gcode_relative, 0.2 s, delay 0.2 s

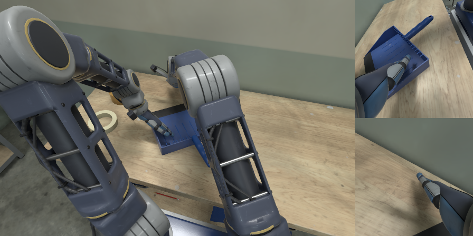R 746 245 21, -22 39 -89, 95 -13 -29, 25, tips 47 87 63, 22 121 81, 3 128 87, -14 122 81. L 488 225 31, -48 9 -87, -53 77 37, 26, tips 46 -87 62, 22 -122 80, 3 -129 86, -15 -122 82. Camera 137 22 588, 64 18 -75, 27 -96 0

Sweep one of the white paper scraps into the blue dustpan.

T1 G91 G1 X-10.4 Y-7.1 Z-0.8 A-0.1 B-0.6 C8.0 S24.2
T1 M100 (middle) 0.9 0.3 -0.4
T2 G91 G1 X0.0 Y0.0 Z0.0 A0.0 B0.0 C0.0 S24.0
T2 M100 (middle) 1.0 -0.2 -0.4
